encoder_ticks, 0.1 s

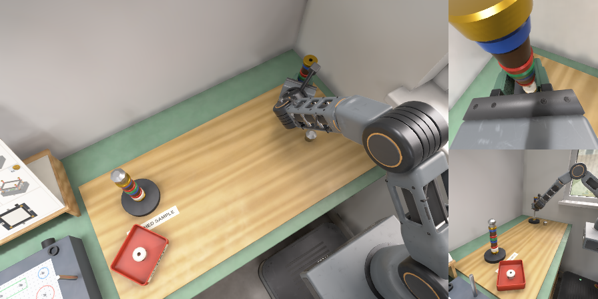R joints -2 45 97 -103 52 -41, 645 -126 973, 54 -75 -38, -81 -59 0, 37. Torso joints 524. Base. Camera 264 374 1717, 37 -20 -91, -50 -86 -1
2028,2556,3150,881,2636,1584,37,524,0,0,2048

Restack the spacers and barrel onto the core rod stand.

2028,2596,3140,857,2644,1622,29,524,0,0,2048
